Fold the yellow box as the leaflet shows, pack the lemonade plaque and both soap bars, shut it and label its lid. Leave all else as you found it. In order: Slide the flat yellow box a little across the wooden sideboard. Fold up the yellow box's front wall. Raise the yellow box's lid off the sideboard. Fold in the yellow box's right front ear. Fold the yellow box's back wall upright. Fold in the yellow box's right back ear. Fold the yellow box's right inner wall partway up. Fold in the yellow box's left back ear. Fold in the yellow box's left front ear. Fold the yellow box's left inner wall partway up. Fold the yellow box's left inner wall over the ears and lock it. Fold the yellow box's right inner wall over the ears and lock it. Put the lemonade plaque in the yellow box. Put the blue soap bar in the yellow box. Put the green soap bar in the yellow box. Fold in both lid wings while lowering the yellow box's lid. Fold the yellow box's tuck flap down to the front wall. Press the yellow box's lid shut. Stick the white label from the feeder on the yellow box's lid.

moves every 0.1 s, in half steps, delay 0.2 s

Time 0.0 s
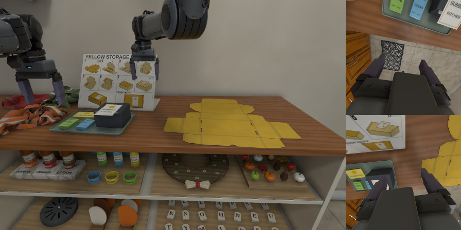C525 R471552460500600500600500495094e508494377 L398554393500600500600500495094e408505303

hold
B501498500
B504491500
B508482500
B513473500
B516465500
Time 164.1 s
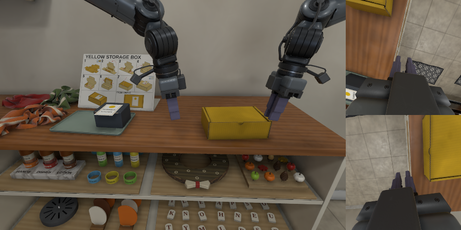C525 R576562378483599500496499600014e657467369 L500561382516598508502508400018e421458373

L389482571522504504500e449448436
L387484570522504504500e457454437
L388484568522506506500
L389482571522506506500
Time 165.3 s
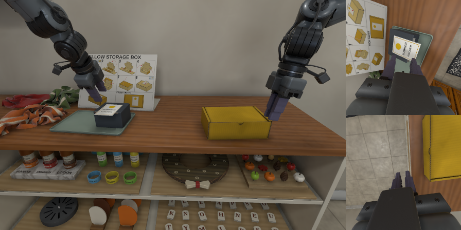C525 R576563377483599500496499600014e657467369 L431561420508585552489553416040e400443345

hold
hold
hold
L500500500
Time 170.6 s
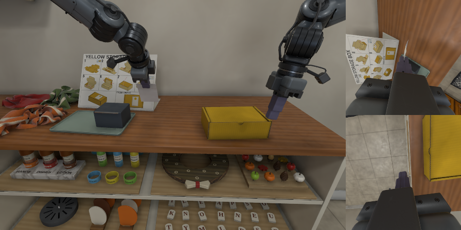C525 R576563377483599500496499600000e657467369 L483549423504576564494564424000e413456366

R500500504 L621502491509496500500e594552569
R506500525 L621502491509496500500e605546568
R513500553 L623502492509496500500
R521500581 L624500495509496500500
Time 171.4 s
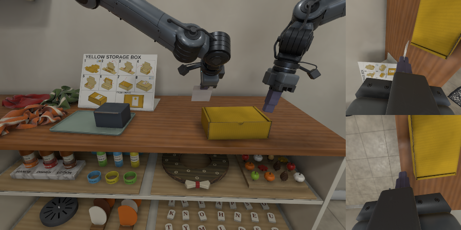C525 R581563397483599500496499600000e655463373 L537550419500567575499575433000e461475389

R526500603 L617502491509496500500
R521498587 L591510495507498499500
R515500562 L558518494505498498500
R506500534500502500500 L524516496
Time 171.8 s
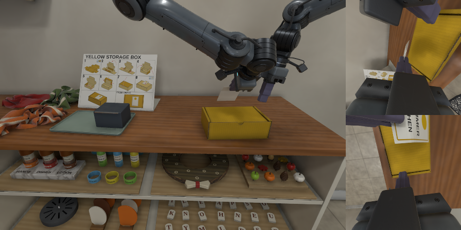C525 R587562420482598500497500600000e650460380 L564551417498561579501579439000e485481387

R502500510 L507506499
R499500502
hold
hold
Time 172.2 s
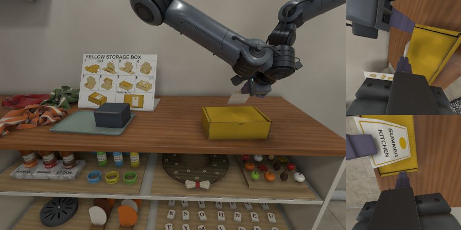C525 R588562426482598499498500600000e648460381 L569553417498560580502580440000e489483386

hold
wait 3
R499500502
hold
hold
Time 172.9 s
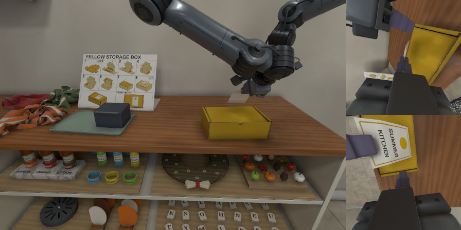C525 R588562426482598500498500600000e648460381 L568553417498560580502580440000e489483386

R502500501
hold
R500500500 L500504500
L498520504500504500500
L496538505500506500500
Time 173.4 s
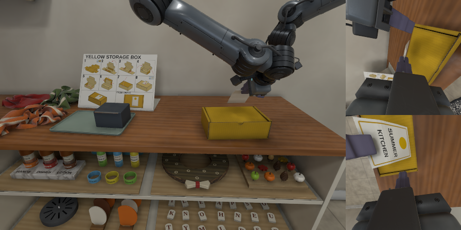C525 R588562427482598500498500600000e648460381 L568553417498560580502580440000e489483386

L495546496
R496502500 L500544482
R470508503495500502500 L502542477
R439514507488500506500 L500544478
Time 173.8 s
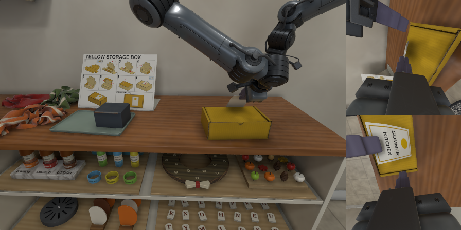C525 R588562427482598500498500600000e647460381 L568561416500560580500580440000e491485383

R417520511484498506500 L496544485
R413524510483498507500 L499542488
R424530506486500507500 L498526495
R448540502489500504500
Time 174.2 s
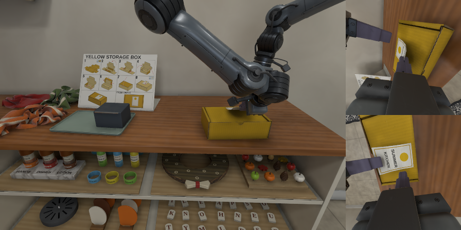C525 R574566429479597491497509600000e630465388 L568571412500560580500580440000e494489378

R472544498
R492542494
R503528495
hold
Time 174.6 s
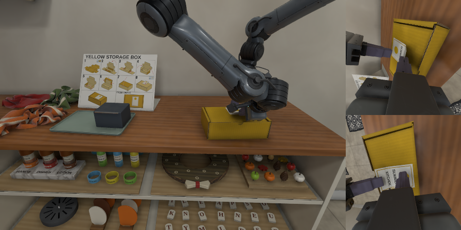C525 R564575429476596484496515599000e618469389 L568573412500560580500580440000e495490378

hold
hold
L501500498500500500514
hold
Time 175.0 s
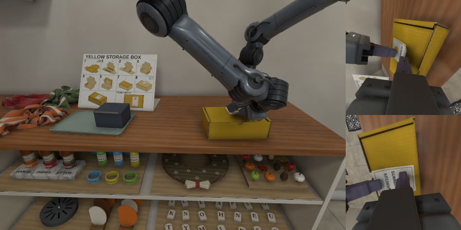C525 R564576428476596484496515599000e617470389 L568573412500560580500580440000e495490378

hold
hold
hold
hold
L496492489
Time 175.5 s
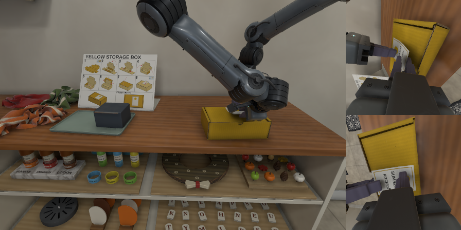C525 R564576428476596484496515599000e617470389 L568573412500560580500580440014e495490378

L489478468
L469472459
L438476462
R501502498506502501500 L417482469500500500500
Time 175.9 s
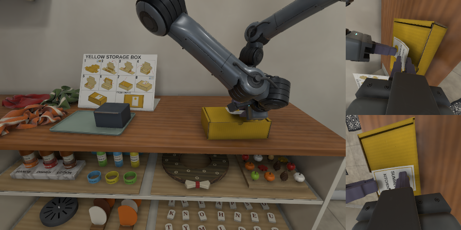C525 R564576428476596484496515599000e617470389 L566570407500560580500580440014e492487381

R499494497518506500500 L412484471
R501488485521506499500e569498482 L419486470
R500490467515504501500e562498481 L430488475
R499502464508502502500 L451492486
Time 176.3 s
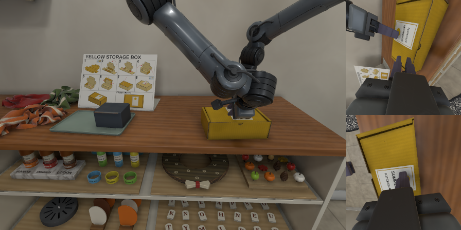C525 R564576428476597493499507600000e626470386 L549566400501560580500580440014e484479389

R500516471 L478496494
R500510476
R502490472
R502482468
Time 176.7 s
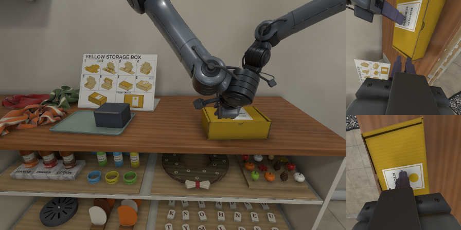C525 R564577421476597498500502600000e632471383 L540564397500560580500580440014e483476392

R500490458
R501506461
R500520476
R500508491
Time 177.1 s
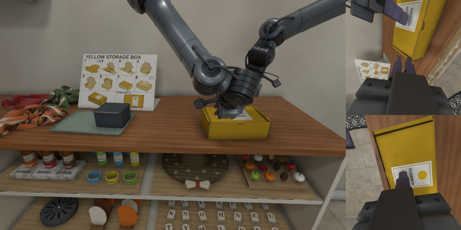C525 R564574413476597498500502600000e638472380 L540564397500560580500580440014e483476392

R499476502
R501456507 L500500500
R500454509
R500466504
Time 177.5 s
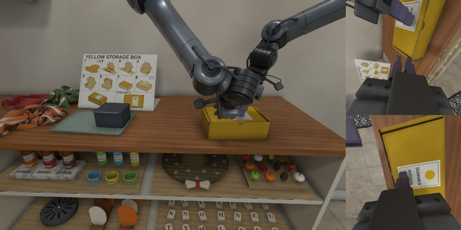C525 R564573411476597498500502600000e639471380 L540564397500560580500580440014e483476392

R499484502
hold
hold
R500500500
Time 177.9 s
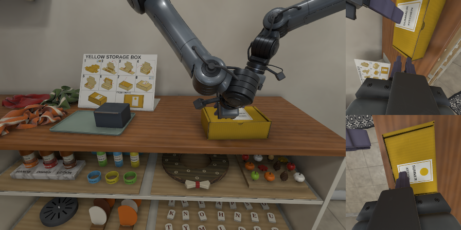C525 R564567412476597498500502600000e640469381 L540564397500560580500580440014e483476392

R513494502500500500540 L501492498500500500540
R534484507500500500540 L501478494500500500540
R558474514502500501540 L501468489500500500540
R569468517502500501540e551464486 L502466487500500500540e495482511
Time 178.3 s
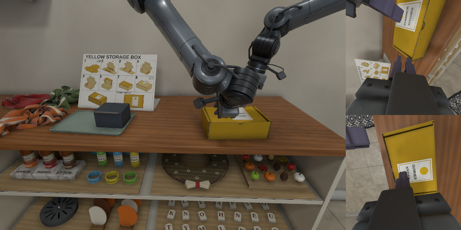C525 R566566412476597498500502600000e641468381 L540563397500560580500580440014e483476392

R576464516501500498540 L500476491500500500540
R576464518501500498540 L499488497500500500529
R570468516502500501531
R558472512
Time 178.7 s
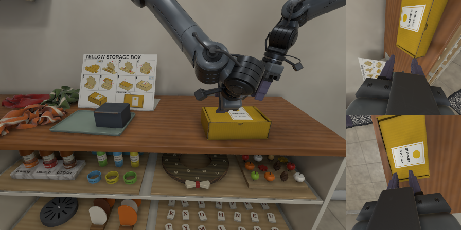C525 R584558417476597500500501600043e654460376 L540557395500560580500580440054e482472394

R540482510
R516492503
hold
hold
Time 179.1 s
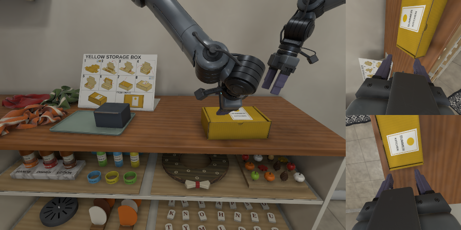C525 R593554418475597500500500600060e660456373 L540557395500560580500580440060e483472394

hold
hold
hold
hold
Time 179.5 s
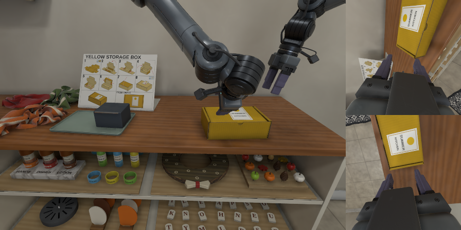C525 R593554418475597500500500600060e660456373 L540557395500560580500580440060e483472394

hold
hold
hold
hold
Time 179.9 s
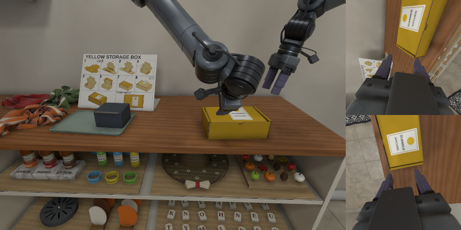C525 R593554418475597500500500600060e660456373 L540557395500560580500580440060e483472394

done
